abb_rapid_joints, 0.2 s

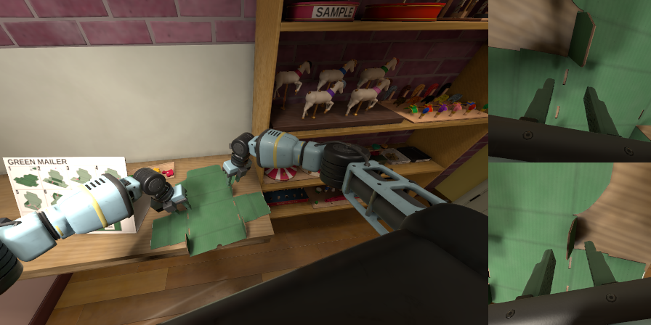R joints 87 22 -89 63 84 -67 22, 595 -125 90, 11 21 -97, 32 -93 -17, 40. L joints 83 25 -91 76 81 -63 51, 537 98 57, 7 -24 -97, 1 -97 24, 40. Torso joints 498. Base. Camera 120 -25 629, 71 -23 -67, -30 -95 0
T_ROB_R: MoveAbsJ [86.8,22.1,-88.8,63.5,84.4,-66.5,22.2], vmax, fine, tool0;
T_ROB_R: g_MoveTo 39.7;
T_ROB_L: MoveAbsJ [83.4,25.0,-91.4,75.7,81.1,-63.5,51.3], vmax, fine, tool0;
T_ROB_L: g_MoveTo 40.1;
Set_torso [497.5];
Set_base [0.0,0.0,0.0];

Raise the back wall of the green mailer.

T_ROB_R: MoveAbsJ [89.3,15.7,-91.3,55.4,85.5,-73.3,-0.1], vmax, fine, tool0;
T_ROB_L: MoveAbsJ [84.3,20.6,-94.1,74.1,80.0,-69.5,54.8], vmax, fine, tool0;
